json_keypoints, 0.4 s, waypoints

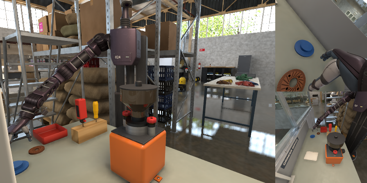R 546 -354 54, 0 0 -100, 98 -19 0, 78, tips 13 -6 104, 20 84 105, 6 85 105, -9 34 56, -18 33 50. Base. Camera 1028 297 409, -96 -21 -18, -22 98 0
{"arm": {"points": [546.6, -354.4, 173.8, 498.4, -344.7, 53.9, 594.5, -363.4, 53.8], "thumb": [12.6, -6.1, 104.3], "index": [19.5, 84.3, 105.0], "middle": [5.7, 84.7, 104.8], "ring": [-8.5, 34.0, 55.6], "little": [-18.2, 32.6, 50.0]}, "base": [0.0, 0.0, 0.000]}

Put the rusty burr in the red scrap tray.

{"arm": {"points": [503.6, -315.0, 173.8, 455.4, -305.3, 53.9, 551.5, -324.0, 53.8], "thumb": [12.6, -5.9, 104.4], "index": [19.5, 84.2, 105.0], "middle": [5.8, 84.7, 104.9], "ring": [-8.6, 34.0, 55.7], "little": [-18.1, 32.3, 49.8]}}
